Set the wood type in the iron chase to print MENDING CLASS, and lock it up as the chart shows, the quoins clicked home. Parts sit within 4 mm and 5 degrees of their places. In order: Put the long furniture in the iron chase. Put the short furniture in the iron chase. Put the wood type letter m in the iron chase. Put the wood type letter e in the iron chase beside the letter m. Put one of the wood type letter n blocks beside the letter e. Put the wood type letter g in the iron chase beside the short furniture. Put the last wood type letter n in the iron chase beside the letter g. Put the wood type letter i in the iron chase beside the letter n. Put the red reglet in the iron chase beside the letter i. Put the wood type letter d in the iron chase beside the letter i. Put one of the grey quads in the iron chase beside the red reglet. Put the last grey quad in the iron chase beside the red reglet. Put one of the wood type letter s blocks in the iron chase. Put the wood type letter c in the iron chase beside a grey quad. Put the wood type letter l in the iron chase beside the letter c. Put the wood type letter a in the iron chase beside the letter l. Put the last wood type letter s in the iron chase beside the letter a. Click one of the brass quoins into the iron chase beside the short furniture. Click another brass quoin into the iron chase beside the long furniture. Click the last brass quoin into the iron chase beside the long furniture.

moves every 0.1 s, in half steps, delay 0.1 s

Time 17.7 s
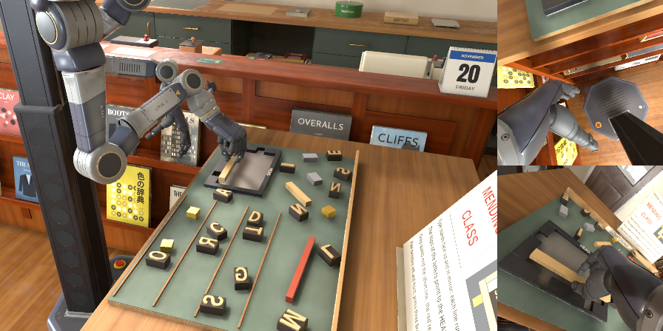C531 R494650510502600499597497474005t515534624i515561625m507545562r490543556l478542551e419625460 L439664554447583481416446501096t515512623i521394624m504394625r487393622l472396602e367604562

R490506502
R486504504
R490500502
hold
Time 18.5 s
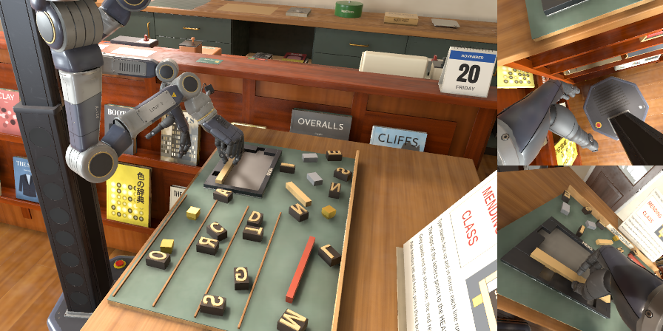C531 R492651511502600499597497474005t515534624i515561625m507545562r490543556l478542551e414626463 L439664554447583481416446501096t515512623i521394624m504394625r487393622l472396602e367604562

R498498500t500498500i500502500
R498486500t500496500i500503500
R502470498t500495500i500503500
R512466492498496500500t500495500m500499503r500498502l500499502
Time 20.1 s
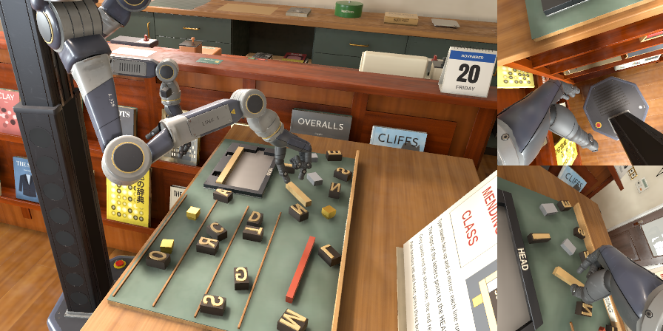C531 R537646480514597478590497544013t515527624i515567626m506543573r490540566l479540559e444609434 L439664554447583481416446501096t515512623i521394624m504394625r487393622l472396602e367604562

R502504498500498498500
hold
R498498502
hold
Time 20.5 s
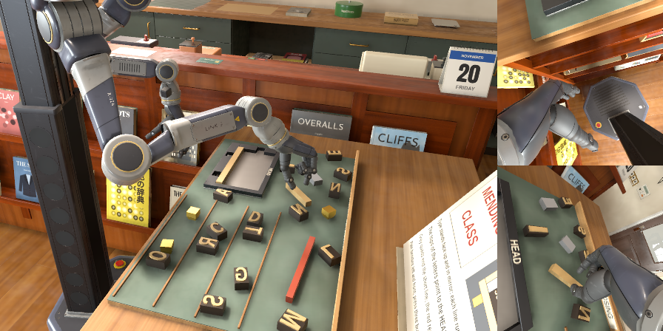C531 R538647479515597479589496546013t515527624i515567626m506544574r490540566l479539559e444609434 L439664554447583481416446501096t515512623i521394624m504394625r487393622l472396602e366604562

hold
R498514502498500500500
R496530504
R496530504
R498520502
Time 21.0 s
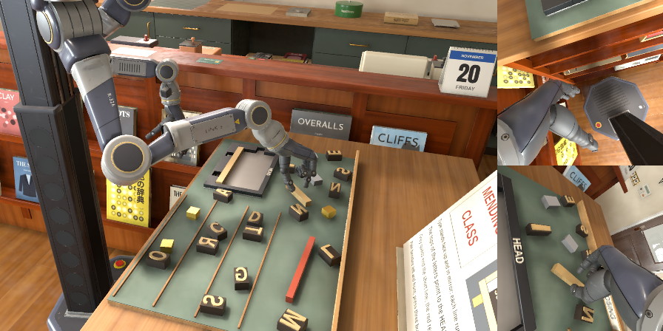C531 R538652479515596478589497546013t515527624i515567626m506544574r490540566l479539559e443610435 L439664554447583481416446501096t515512623i521394624m504394625r487393622l472396602e367604562

R498510500
hold
hold
hold
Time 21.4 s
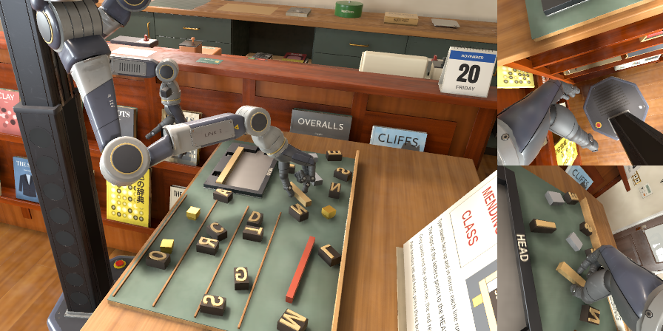C531 R538654479515596478589497546013t515527624i515567626m506544574r490540566l479539559e442611435 L439664554447583481416446501096t515512623i521394624m504394625r487393622l472396602e367604562

Rt500504500i500495500
hold
Rt500504500i500494500
Rt500504500i500494500
Rt500504500i501494500
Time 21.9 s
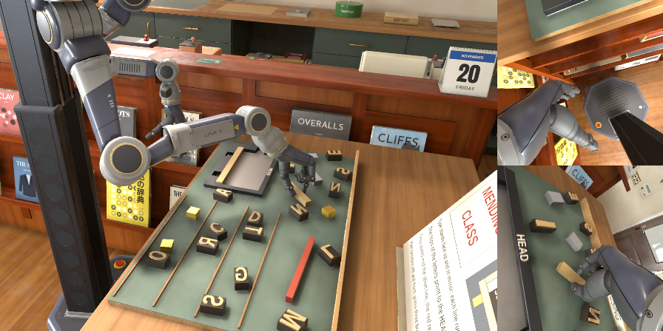C531 R538654479515596478589497546007t515531624i515561626m506544574r490540566l479539559e442611435 L439664554447583481416446501096t515512623i521394624m504394625r487393622l472396602e367604562

Rt500501500i500497499
Rt500505498i501494497m500500499r500501499l500500499
Rt501510497i502490496m500500497r500500497l501500497
R498496500t501512496i502489496
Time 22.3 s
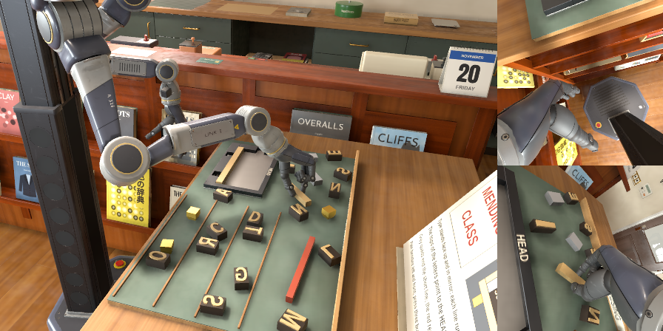C531 R538654479515596478589497546005t515531624i516559625m506544573r490540565l479539558e442611435 L439664554447583481416446501096t515512623i521394624m504394625r487393622l472396602e367604562

R498486502m500500497r500500497l501501497
R500470502m500500497r500500497l501501497
R498452500m500500497r500500497
R494448508500496500500m500500497r500500497l500500498e516480486
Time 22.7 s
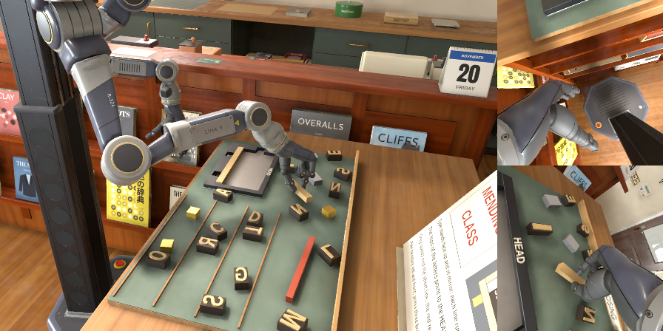C531 R538648479515596478589497546005t515532624i516559625m506544569r490540561l479540555e444609434 L439664554447583481416446501096t515512623i521394624m504394625r487393622l472396602e367604562

R488460520500490502500m500500497r500500497l500500498e514484488
R475474542500478502500e510492494
R461482573500466500500m500500497r500501498l500501498e506496498
R449488591500458500500e508496502
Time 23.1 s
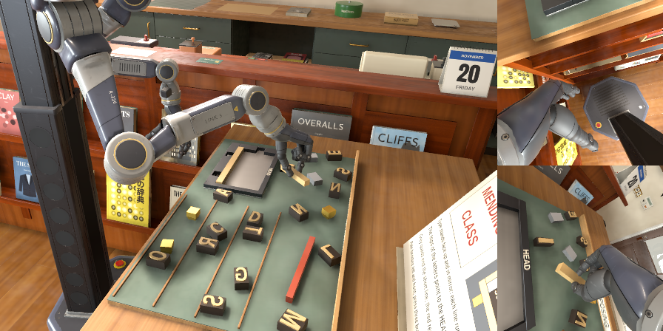C531 R533641489518596480580497560005t515532624i516559625m506544566r491540558l479540552e446607433 L439664554447583481416446501096t515512623i521394624m504394625r487393622l472396602e367604562

R446492599500452500500e514494506
R446496599500452500500t502511497m500501497r499501499l500501499e520494508
R446498599500452500500e526492512
R448502597500452500500e530490516
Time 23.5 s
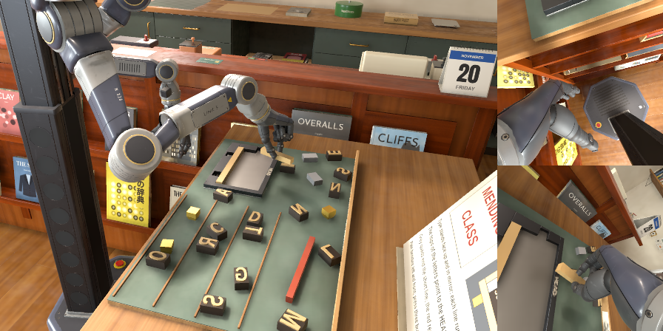C531 R522640511524596488553498585005t515532624i516559625m506545563r490541557l478541551e450606435 L439664554447583481416446501096t515512623i521394624m504394625r487393622l472396602e367604562

R449506593502454500500r500501499e532488521
R457512579502462500500
R471516552500474500500
R482516528500486500500
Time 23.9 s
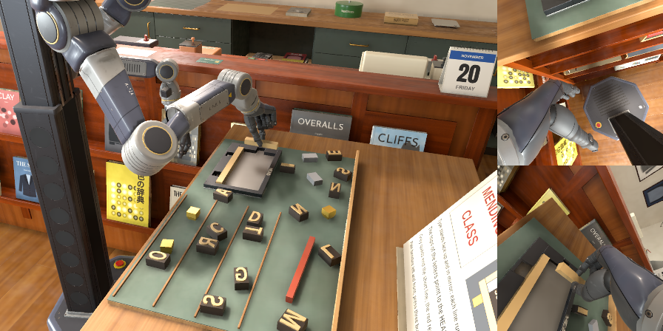C531 R513643528526596495527498596005t516532624i516559625m506545562r490542556l478541551e456604439 L439664554447583481416446501096t515512623i521394624m504394625r487393622l472396602e367604562

R492508510
hold
hold
R500508500
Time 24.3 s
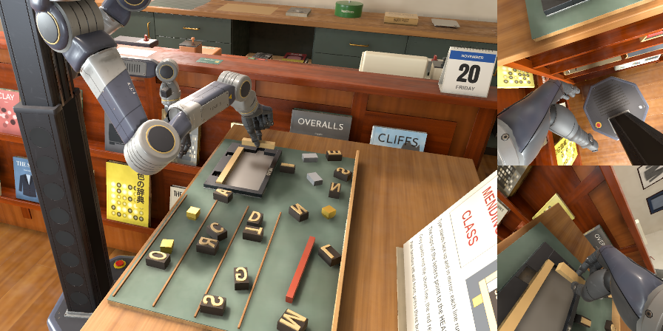C531 R512644529526596496525498597005t516532624i516559625m506545562r490542556l478541551e456604440 L439664554447583481416446501096t515512623i521394624m504394625r487393622l472396602e367604562

R502518502500500498500
R500520502
R498516500
R498516500
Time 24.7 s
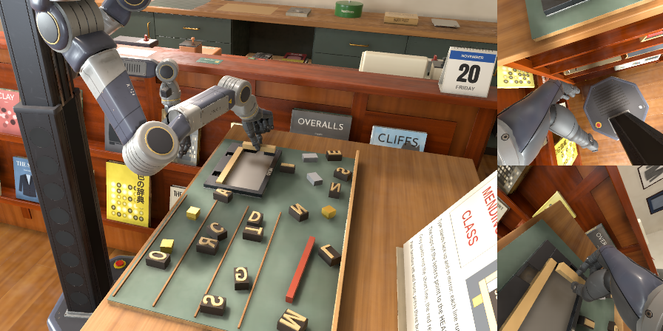C531 R513648529527596496525497597005t516532624i516559625m506545562r490542556l478541551e455606440 L439664554447583481416446501096t515512623i521394624m504394625r487393622l472396602e367604562

R498518500
R498518500
R498514500
R500508504
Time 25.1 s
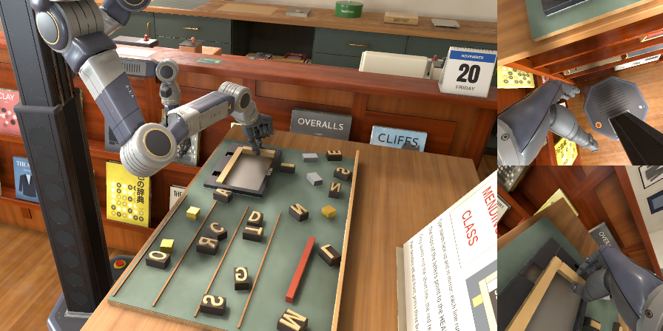C531 R513652529527596496525497597005t516532624i516559625m506545562r490542556l478541551e453607441 L439664554447583481416446501096t515512623i521394624m504394625r487393622l472396602e367604562

R500504508
R500500506
hold
hold
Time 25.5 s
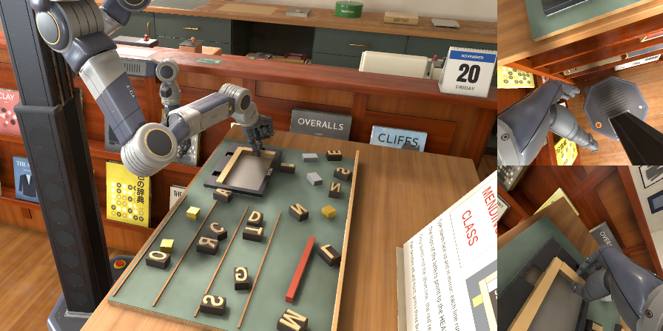C531 R513653530527596495525497597005t516532624i516559625m506545562r490542556l478541551e454607442 L439664554447583481416446501096t515512623i521394624m504394625r487393622l472396602e367604562

R498498502
Rt501509498i501493498r500501500
R498500500t500503499i500498499
Rt500499500i500501500r500499500
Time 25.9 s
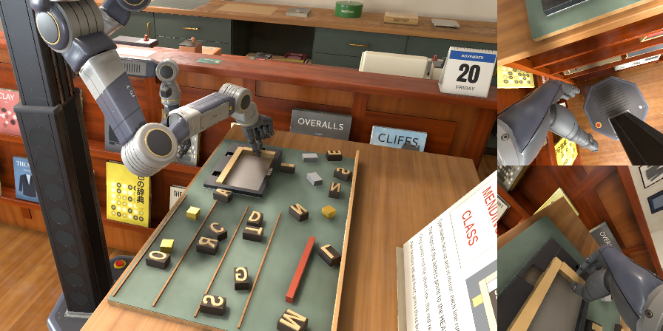C531 R513653530527596495525497597006t516532624i516559625m506545562r490543556l478541551e454607442 L439664554447583481416446501096t515512623i521394624m504394625r487393622l472396602e367604562

Rt500498500i500502500r500499500
R498496500t500497500i500503500
R498478500t500496500i500504500
R498460498t500488500i499513500m500499505r500500503l500500503
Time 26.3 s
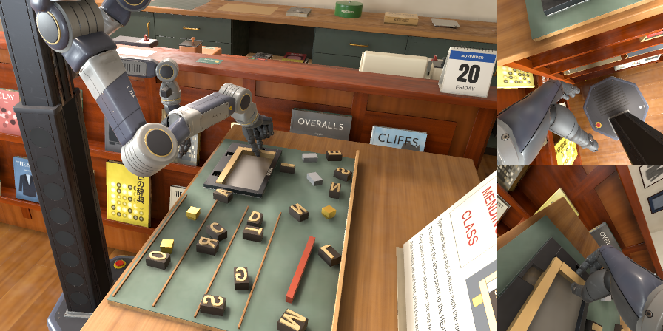C531 R513651530527596496525497597011t516528624i516563625m506545562r490542556l478541551e454607441 L439664554447583481416446501096t515512623i521394624m504394625r487393622l472396602e367604562

R500464484500506500500t499486500i499516500m500499504r500499504l500499503
R501476464500514502500m500499508r500499508l501498506
R505484432502524504500t500494500i500507500m500499507l500499504e465504467
R508488402502534506500m500500506l500500503e447510457
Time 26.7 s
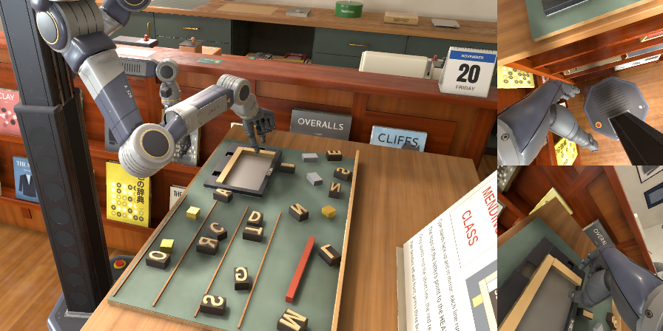C531 R514645522525597494535497594031t515515624i515578625m506544570r490540563l479540556e451607437 L439664554447582481416446501096t515512623i521394624m504394625r487393622l472396602e367604562

R510490386502540506500m500500504r500500502l500500502e435514461
R510492382502542506500r500500502e431514467
R510494380502542506500e434512473
R510494380502542504500l500500501e440508479
